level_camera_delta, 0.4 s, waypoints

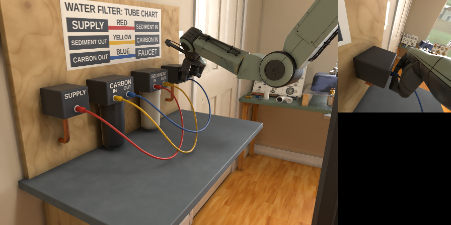R 77 209 1204, -24 91 34, 53 -17 83, 1, tips 21 41 128, 24 68 131, 8 55 75, -13 52 67. Base. Camera 1251, 0 29 96, 100 0 0

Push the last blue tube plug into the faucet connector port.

R502502500500500500499t502514494i503486492m500500499r500500499 B500500499
